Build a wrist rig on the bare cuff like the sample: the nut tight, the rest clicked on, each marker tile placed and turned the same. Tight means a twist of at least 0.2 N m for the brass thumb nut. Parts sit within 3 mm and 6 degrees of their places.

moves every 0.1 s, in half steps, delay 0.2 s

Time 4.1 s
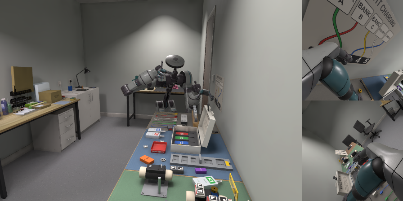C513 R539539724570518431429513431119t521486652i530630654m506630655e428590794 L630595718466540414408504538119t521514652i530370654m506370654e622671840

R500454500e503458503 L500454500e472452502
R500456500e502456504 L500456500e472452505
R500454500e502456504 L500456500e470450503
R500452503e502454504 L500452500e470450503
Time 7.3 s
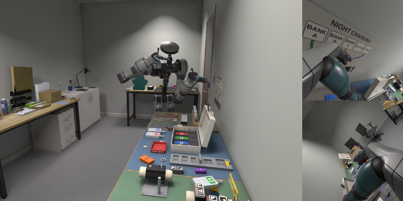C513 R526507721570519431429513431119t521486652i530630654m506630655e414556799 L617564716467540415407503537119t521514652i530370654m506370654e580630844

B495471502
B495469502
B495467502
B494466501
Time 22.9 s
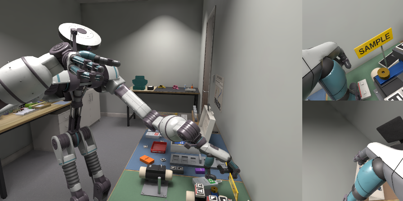C513 R466507401597518486483513402119t521486652i530630654m506630655e330556398 L579632432513598485407517532028t524476633i525408635m508446593e504602555

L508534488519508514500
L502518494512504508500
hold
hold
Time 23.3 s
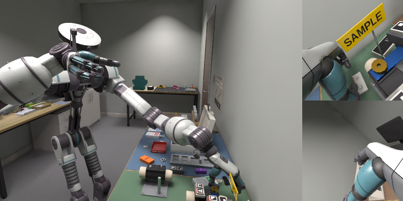C513 R466507401597518486483513402119t521486652i530630654m506630655e330556398 L581641430502600499408502539028t524476633i525408635m508446593e504594545

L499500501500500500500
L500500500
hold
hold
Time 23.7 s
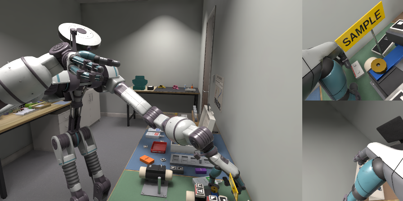C513 R466507401597518486483513402119t521486652i530630654m506630655e330556398 L581641430502600500408502539028t524476633i525408635m508446593e504594545

L508508494492500503500
L519516487484500510500
L525528484478502513500
L525532484477502511500
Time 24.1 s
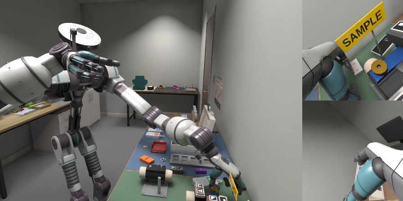C513 R466507401597518486483513402119t521486652i530630654m506630655e330556398 L582642429499600494408501539028t524476633i525408635m508446593e504594545

L522538487478500510500
L518536489482500508500
L509530492489500504500
L503522497
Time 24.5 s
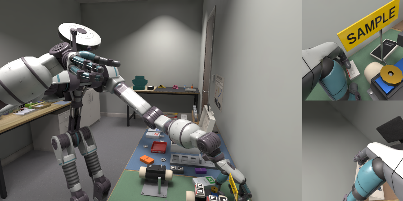C513 R466507401597518486483513402119t521486652i530630654m506630655e330556398 L586649425491598481408499540028t524476633i525408635m508446593e503594543

L499516499
L499510501
L495506503
L489506509
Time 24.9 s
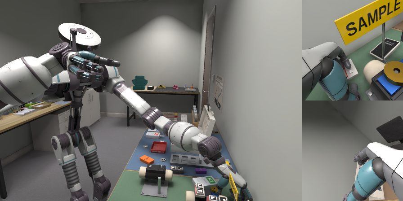C513 R466507401597518486483513402119t521486652i530630654m506630655e330556398 L587652425491597478408500540028t524476633i525408635m508446593e502594543

L481506518
L475504526i500501500e501534544
L469504532e502536552
L468504536
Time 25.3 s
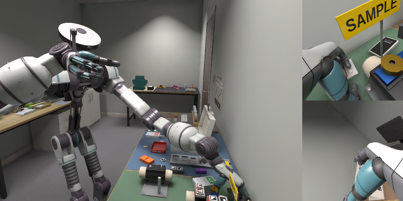C513 R466507401597518486483513402119t521486652i530630654m506630655e330556398 L583653427491597478408501540028t524476633i525408635m508446593e502600548

L471504536
L474504533i499500501
L482502524
L488502516
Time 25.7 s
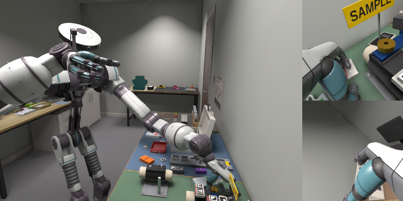C513 R466507401597518486483513402119t521486652i530630654m506630655e330556398 L577653434492597478408501540028t524476633i525409635m508446593e501607558

L495494509
L500482503501500501500
L512466495510496498500
L522456490518492495500
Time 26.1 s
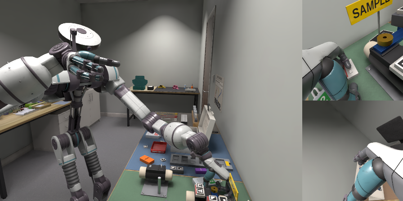C513 R466507401597518486483513402119t521486652i530630654m506630655e330556398 L576651436491597478408500540028t524476633i524408636m508446593e501608561

L525456487522488490500i500500499
L525466487523488489500
L522476487522490490500
L521480489518490492500
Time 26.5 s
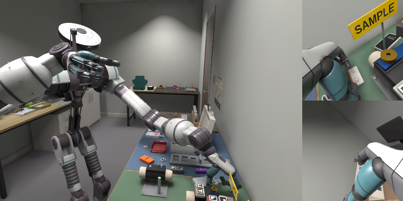C513 R466507401597518486483513402119t521486652i530630654m506630655e330556398 L581643435498600491406501533028t524476633i525409635m508446593e504600552

L511490494512494495500
L506496500505498497500
hold
L500500500
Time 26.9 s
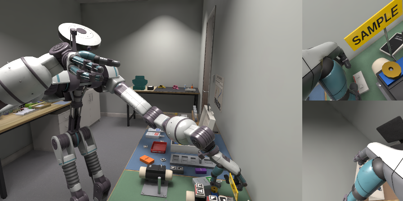C513 R466507401597518486483513402119t521486652i530630654m506630655e330556398 L584640434502600500404501529028t524476633i525408635m508446593e504594545

L499502499
L499518499
L499534499
L500546500
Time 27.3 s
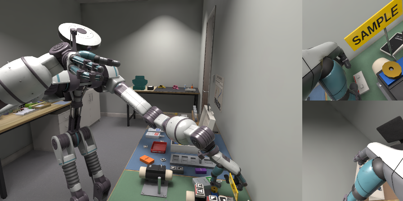C513 R466507401597518486483513402119t521486652i530630654m506630655e330556398 L584642434502600500404502529028t524476633i525408635m508446593e504594545

L501546501
L501538501
L500526500
L501514499
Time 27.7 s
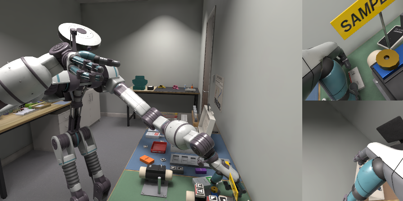C513 R466507401597518486483513402119t521486652i530630654m506630655e330556398 L584651434502600500404501529028t524476633i525408635m508446593e502596544

L500512500
hold
Li500500501
Lt500498500i500501501
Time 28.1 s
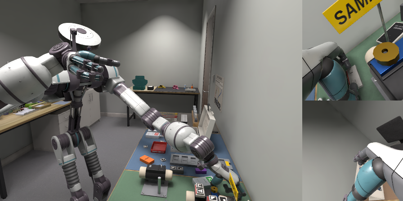C513 R466507401597518486483513402119t521486652i530630654m506630655e330556398 L584652434502600500404502529028t524476633i525408634m508446593e501596544

Lt500495501i500504501
Lt500495500i500505500
Lt500496500
Lt501501500i501505500
Li501505501
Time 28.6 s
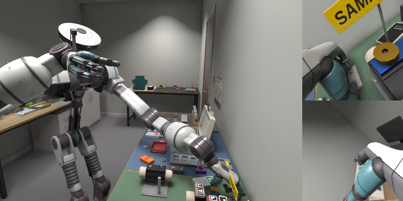C513 R466507401597518486483513402119t521486652i530630654m506630655e330556398 L584652434502600500404502529023t524473633i525412635m508446593e501597544

Li500501500
Lt500497499i500501499m500500499
Lt500494499i500502499m500500496
Lt501492498i501505498
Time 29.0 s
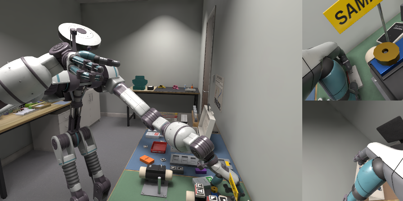C513 R466507401597518486483513402119t521486652i530630654m506630655e330556398 L584652434502600500404502529023t524474633i526415635m508446593e501597544

Lt500494498m500500496
L501498499t500493498i501508498m501500496
L500490500m501500496
L500480500m500500496e509492505
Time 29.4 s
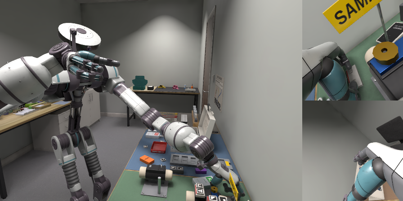C513 R466507401597518486483513402119t521486652i530630654m506630655e330556398 L584652434502600500404502529022t524472633i526414635m508446588e501597544

L500472500t500494498i501507498m500500496
L500462500t500497498i501505498m500500496
L499462501t500498499i501504499
L499474501m500499498
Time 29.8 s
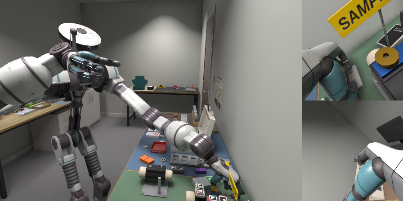C513 R466507401597518486483513402119t521486652i530630654m506630655e330556398 L584648434502600500404502529021t524471634i525414636m509445583e503595545

Lm500499500
Li500504498
hold
hold
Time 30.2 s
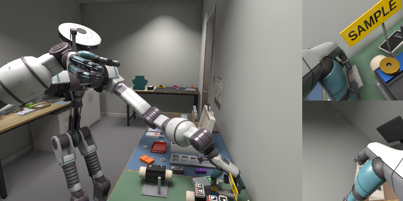C513 R466507401597518486483513402119t521486652i530630654m506630655e330556398 L584644434502600500404502529022t524471634i526414636m509445581e504595545

L500496500499504499500
L499490501497510495500
L496482504492520491500
L491476508489530488500
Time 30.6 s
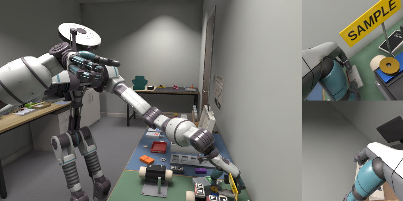C513 R466507401597518486483513402119t521486652i530630654m506630655e330556398 L584643434503600499405503531022t524471634i525414635m509444581e504596547

L489472512489534485500
L485474514489536485500t500497498i501505498
L480476514490536484500t499496498i501506498m500500499
L478480516492536485500t499495498i501507498m500500498e517514574
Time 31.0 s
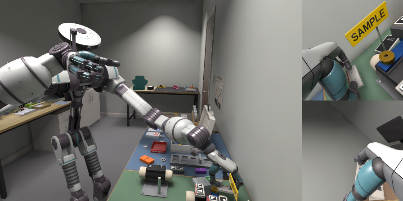C513 R466507401597518486483513402119t521486652i530630654m506630655e330556398 L582638435512599492414514549022t524471634i525414635m509444581e506601560

L477480514493538483500
L478480516493538483500t500494498i501508497
L475484516493536483500
L474486517496536483500
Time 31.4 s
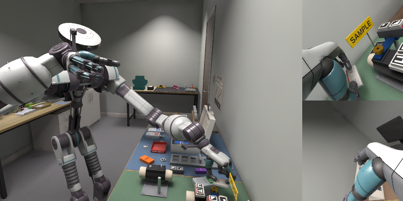C513 R466507401597518486483513402119t521486652i530630654m506630655e330556398 L578633437520596483432527569022t524471634i525414636m509444579e510604574

L474488517497536482500m500500499
L477486517497536482500
L475488516499536483500
L474486514502536483500
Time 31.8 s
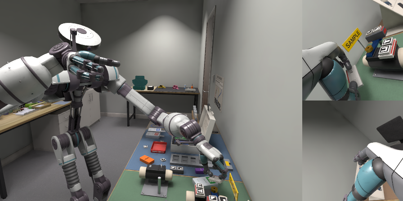C513 R466507401597518486483513402119t521486652i530630654m506630655e330556398 L573630441528593475456536582022t524471634i525414635m509444579e513603586

L473488516503536481500
L473490516503536481500
L473490516505536483500
L475490516506536484500
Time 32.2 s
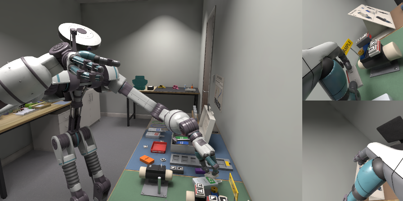C513 R466507401597518486483513402119t521486652i530630654m506630655e330556398 L568628444533589468483539591022t524471634i525414635m509444578e517597596

L474490514509538484500
L474490514509538484500
L474490514510536485500
L474492514512534487500
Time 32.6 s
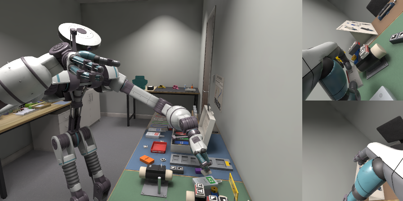C513 R466507401597518486483513402119t521486652i530630654m506630655e330556398 L562626446536586464512534593022t524471634i525414635m509444578e523587602

L472490513515536486500
L472490513515536486500
L472492513515536486500e514464496
L472494513516536488500
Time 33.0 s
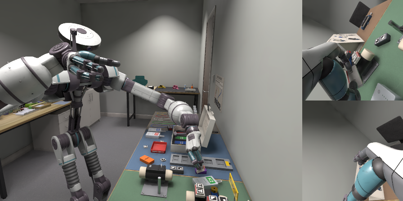C513 R466507401597518486483513402119t521486652i530630654m506630655e330556398 L557624449537585462538523589022t524471634i525414635m509444578e527578603

L474490512516536488500
L471492512516536488500
L471492512515536486500
L472494513515536486500
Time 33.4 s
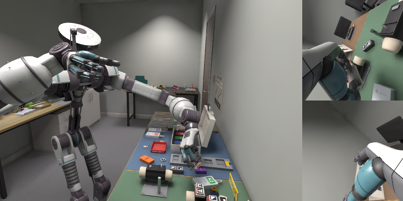C513 R466507401597518486483513402119t521486652i530630654m506630655e330556398 L551622452536585462561510579022t524471634i525414635m509444578e529574602

L474494512516534488500
L472492510516534488500
L472494510515536486500
L471494512515536486500
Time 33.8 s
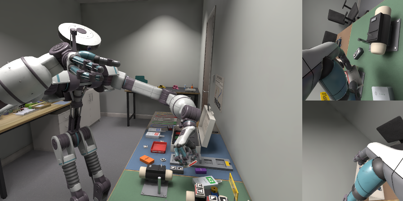C513 R466507401597518486483513402119t521486652i530630654m506630655e330556398 L545621455535585461579496561022t524471634i525414635m509444578e530570599

L471494512516536485500e508472475
L471494512516536485500
L472494510515534486500
L471496509516534488500
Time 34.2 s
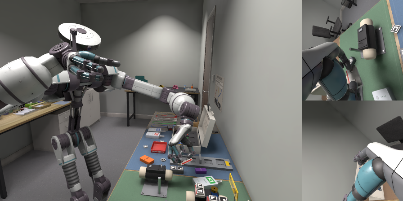C513 R466507401597518486483513402119t521486652i530630654m506630655e330556398 L539620457534585461590481538022t524471634i525414635m509444578e531566595

L471494509515536486500
L471494509515536486500
L471498509516534485500
L471496509516534485500e504472469
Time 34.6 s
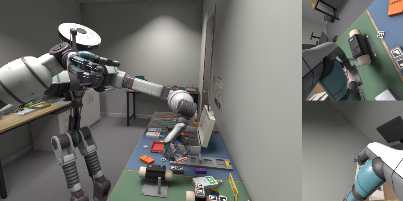C513 R466507401597518486483513402119t521486652i530630654m506630655e330556398 L533619459533586460594470512022t524471634i525414635m509444578e532563590

L469496508515536486500e504472469
L471494509516536488500
L471498509518534489500
L471496506518534489500
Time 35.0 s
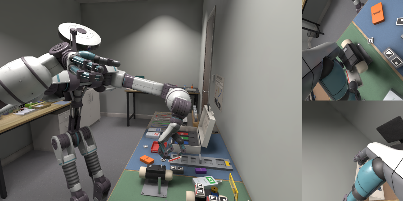C513 R466507401597518486483513402119t521486652i530630654m506630655e330556398 L527618461532586460590460485022t524471634i525414635m509444578e533558584

L469498505519534490500
L471498506518536492500
L470496503519536493500
L471500506519534493500
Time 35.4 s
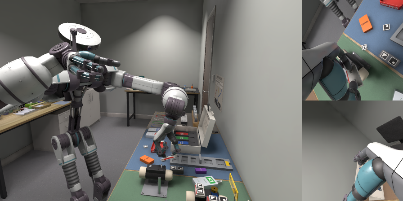C513 R466507401597518486483513402119t521486652i530630654m506630655e330556398 L521618463529589464580457458022t524471634i525414635m509444578e532555577

L470498503518534495500e493478454
L470500503520534496500
L470498500520536496500
L469502502521536497500
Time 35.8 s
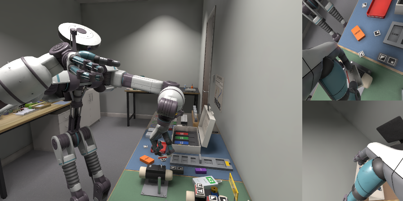C513 R466507401597518486483513402119t521486652i530630654m506630655e330556398 L515618465524592468564461434022t524471634i525414635m509444578e531551568

L470502500520534499500
L470504498520534499500e487470448
L470506498518534500500e488444444
L470504495520536502500e485432441
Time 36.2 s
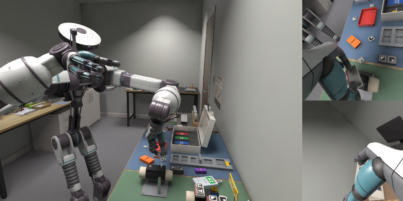C513 R466507401597518486483513402119t521486652i530630654m506630655e330556398 L508618465518595476545470416022t524471634i525414635m509444578e528548559

L470508495520536504500e481446440
L473510495519536503500e475452441
L477516493519534503500e474472445
L481518491517534505500e474492451
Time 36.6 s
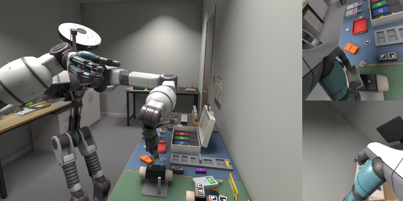C513 R466507401597518486483513402119t521486652i530630654m506630655e330556398 L502620465511598486521483404022t524471634i525414635m509444578e525536547

L485526492519536506500e476510455
L494522492516534506500e478508462
L497518495514528505500
L499512499510520504500t499495498
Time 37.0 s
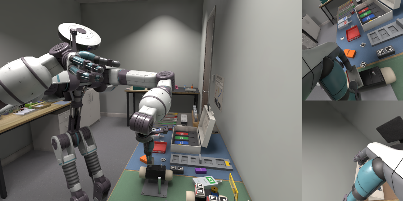C513 R466507401597518486483513402119t521486652i530630654m506630655e330556398 L498624464505600496496497400022t524471634i525414635m509444578e520536537

Lt499497499i501505498
L501502501t499498499m500500501
L503500500500500500500m500500502
Lt500498499
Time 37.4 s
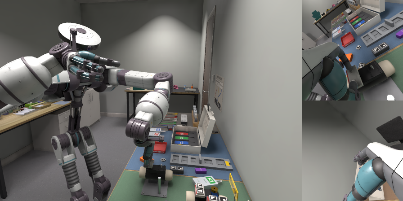C513 R466507401597518486483513402119t521486652i530630654m506630655e330556398 L498626463502600502485502401022t523471634i525414635m509444578e518537535

L500500500m500500502
hold
L501504501
L504508504
L506512505500498503500
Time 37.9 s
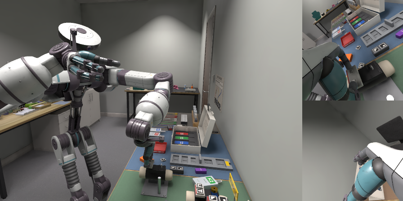C513 R466507401597518486483513402119t521486652i530630654m506630655e330556398 L498626463502600502484503401022t523472634i525414635m509445581e518537535

L504510504
L501510501
L499510501
L499508501
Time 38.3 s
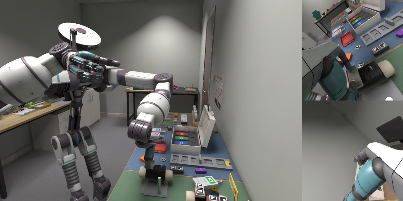C513 R466507401597518486483513402119t521486652i530630654m506630655e330556398 L499628464501600502485502401022t523472634i525414635m509445581e518538536

L500506500
hold
hold
L500502500
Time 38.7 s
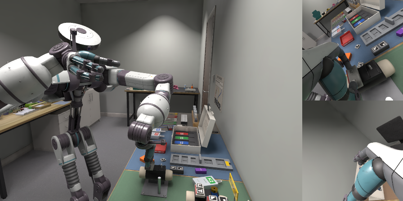C513 R466507401597518486483513402119t521486652i530630654m506630655e330556398 L499630464501600502485502401022t523472634i525414635m509445581e518539536

hold
Lt501497498
L500504500t500495498i501507498m500500499
L500506500t500493498i501508497
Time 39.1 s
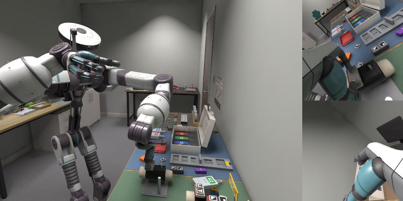C513 R466507401597518486483513402119t521486652i530630654m506630655e330556398 L499630464501600502485502401022t523472634i525414635m509445581e518539536

L500510500t500492498i501510497m500500498
L500516500t501491497i502511496
L500520500t501490497i502512496
L500524500t501489497
L500524500t501489497
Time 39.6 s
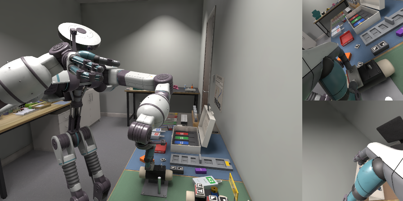C513 R466507401597518486483513402119t521486652i530630654m506630655e330556398 L499630464501600502485502401022t524471633i525414635m509444579e518540536

hold
L500514500
L500504500
L500498500e501492499
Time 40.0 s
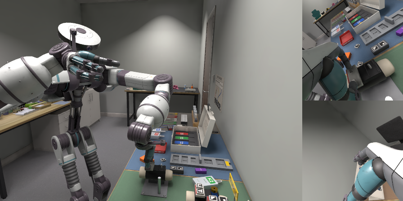C513 R466507401597518486483513402119t521486652i530630654m506630655e330556398 L499630464501600502485502401022t524471633i526413634m509445579e518540536

L500494500
hold
hold
hold
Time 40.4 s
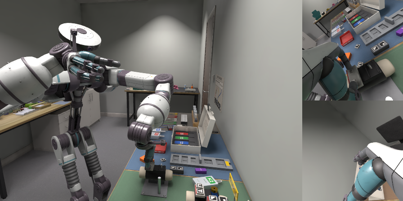C513 R466507401597518486483513402119t521486652i530630654m506630655e331556398 L499630464501600502485502401022t524472634i525414636m509445579e519539536

hold
Lt501491497i501509497
Lt500497499i500503499
Lt500501500i500499500
hold
Lt500502500i500499500
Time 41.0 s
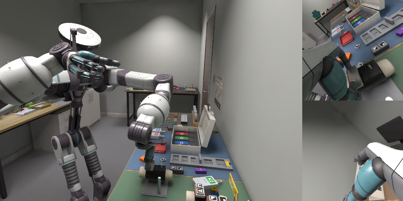C513 R466507401597518486483513402119t521486652i530630654m506630655e330556398 L499630464501600502485502401022t524471634i525414636m509445579e518539536

L500502500t500503500i499496500m500501505
Lt500503499i499495499m500500507
Lm500500507
Lm500500507
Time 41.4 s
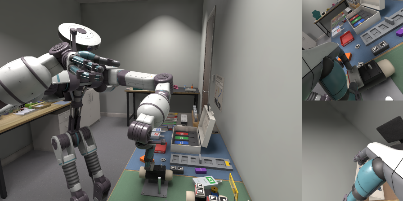C513 R466507401597518486483513402119t521486652i530630654m506630655e330556398 L499629464501600502485502401026t524474634i525410636m509445584e518538536

Lt501500500m500501506
L500500500m500500505
L500494500
L500488500
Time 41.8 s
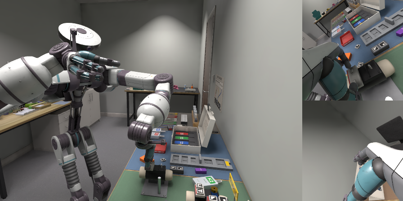C513 R466507401597518486483513402119t521486652i530630654m506630655e330556398 L499629464501600502485502401028t524475633i525408635m509446592e518539536

L501484501
L502484507497498500500t500498500i500502500
L504482520491488498500t500497500i500501500
L509484532484480494500t500497499i500503499m500500499e529466549
